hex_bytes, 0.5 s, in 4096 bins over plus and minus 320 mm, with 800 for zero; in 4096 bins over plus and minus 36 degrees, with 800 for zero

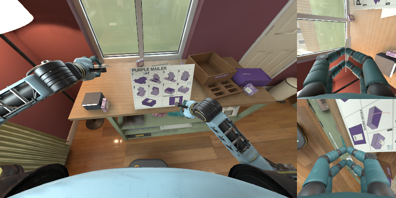R 210 501 284, 0 86 50, 29 -48 83, 0, tips 19 -6 130, 19 7 130, -19 6 130, -19 -7 130. L -249 292 399, -2 48 88, 1 88 -48, 0, tips 18 3 130, 19 -8 131, -19 -7 131, -19 4 130. Base. Head 0 54. Camera 1476, 0 81 58, 100 0 0

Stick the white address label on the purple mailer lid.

7FB802802800800800FF58008008008008008008008008008008008008CD7877D882283881BFFF80080780180080A7F5800800800800801806800800800800800
